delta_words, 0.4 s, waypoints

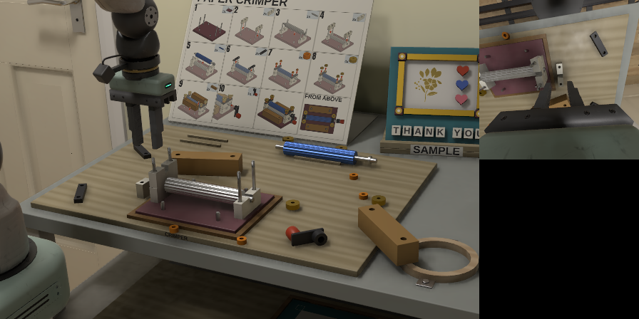R -188 498 1322, 0 100 0, -86 0 51, 32. Camera 611, -2 38 92, 100 5 0

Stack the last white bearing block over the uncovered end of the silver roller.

R down 40 away 2 tipaway 0
